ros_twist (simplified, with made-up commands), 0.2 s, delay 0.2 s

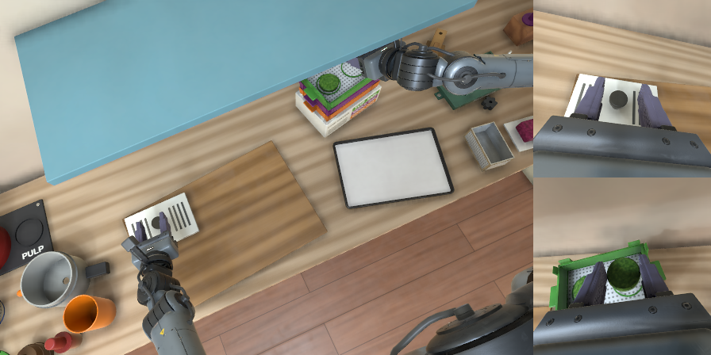R 639 -14 212, 81 9 -57, 12 -99 1, 49. L 488 627 94, 87 0 -49, 0 -100 0, 50. Base. Camera 162 377 959, 34 -7 -94, -40 -91 -8

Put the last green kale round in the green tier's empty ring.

right_twist: {linear: {x: 0.005, y: -0.001, z: -0.026}, angular: {x: 0.00, y: 0.00, z: 0.00}}
right_gripper: {position: 0.045}
left_twist: {linear: {x: 0.000, y: 0.000, z: 0.000}, angular: {x: 0.00, y: 0.00, z: 0.00}}
left_gripper: {position: 0.050}
cmd_vel: {linear: {x: 0.000, y: 0.000}, angular: {z: 0.00}}
